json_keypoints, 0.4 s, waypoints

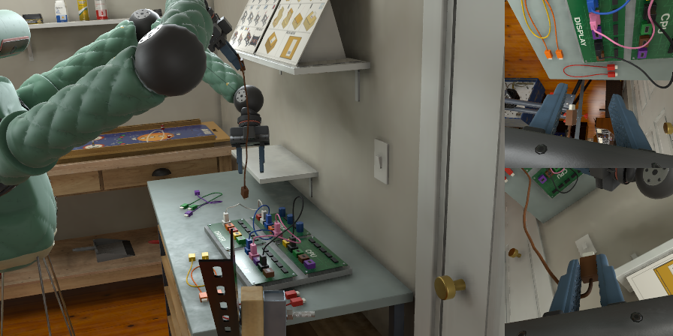R 679 -127 598, 60 1 -80, 28 93 23, 19. L 720 -57 289, -17 -48 -86, 94 -35 1, 49. Base. Camera 262 -1561 745, 28 92 -28, 95 -31 -5
{"right": {"points": [607.1, -128.6, 693.5, 673.9, -145.1, 593.3, 684.7, -108.8, 602.1]}, "left": {"points": [740.3, -0.2, 392.6, 752.9, -69.5, 289.4, 687.9, -45.0, 288.4]}, "base": [0.0, 0.0, 0.000]}

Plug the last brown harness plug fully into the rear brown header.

{"right": {"points": [606.5, -128.9, 693.7, 675.9, -136.8, 595.6, 681.6, -117.7, 600.2]}, "left": {"points": [770.2, -59.0, 388.5, 760.3, -122.8, 281.6, 708.3, -76.8, 281.4]}}
